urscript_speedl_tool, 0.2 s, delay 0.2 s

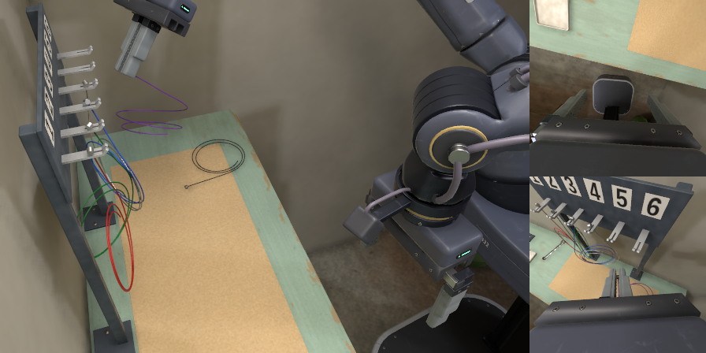R -199 351 592, -45 73 -52, -76 0 66, 5. L 158 457 309, 0 100 0, -46 0 89, 110. Camera 671, 0 69 72, 100 0 0

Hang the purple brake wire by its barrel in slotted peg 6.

speedl(in_tool([0.042, 0.026, -0.051, -0.51, 0.34, 0.43]), a=5) # right
rq_move(255) # right
speedl(in_tool([0.000, 0.000, 0.000, 0.00, 0.00, 0.00]), a=5) # left
rq_move(0) # left
